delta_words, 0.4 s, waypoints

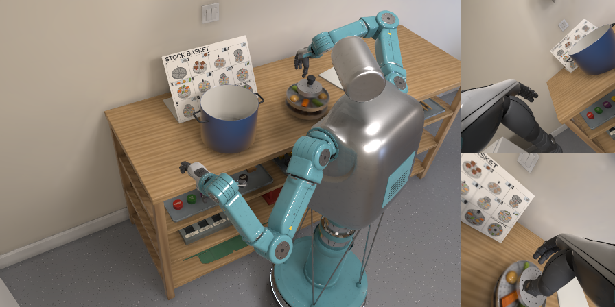R 336 1041 1566, -1 100 2, -25 -2 97, 46, tips 15 16 124, 24 77 126, 6 77 126. L -78 1035 903, -20 94 28, 55 34 -76, 96, tips 15 12 123, 21 -106 124, 4 -106 125. Base. Camera 2128, 2 70 71, 100 -3 0

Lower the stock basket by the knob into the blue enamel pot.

R right 61 down 25 away 58 tipaway 1 open 1t500499500i500500500m500500500 L right 0 tipaway 0 B500500500
